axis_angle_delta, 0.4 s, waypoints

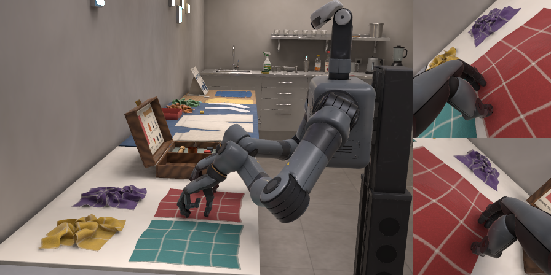R 474 -133 867, 1 2 -100, 100 6 1, 42, tips 17 17 123, 26 75 125, 6 75 125, -13 40 67. L 464 104 866, 0 -1 -100, -100 -7 0, 42, tips 17 -18 124, 26 -76 125, 6 -76 124, -13 -40 66. Base. Camera 224 1499 1415, 15 -97 -21, -99 -15 1

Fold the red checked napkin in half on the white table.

right position: 0.1 0.0 -0.2; rotation: -0.49 -0.43 -0.76 0.1; gripper: 3.0; thumb: 0.0 0.6 0.0; index: -0.1 -0.8 0.0; middle: 0.0 -0.8 0.0; ring: -0.1 0.0 0.0
left position: 0.0 0.0 -0.2; rotation: 0.09 0.99 -0.09 0.4; gripper: 3.0; thumb: 0.0 -0.5 0.0; index: -0.1 0.7 0.0; middle: 0.0 0.7 0.0; ring: 0.0 0.0 0.0
base: 0.0 0.0 0.0
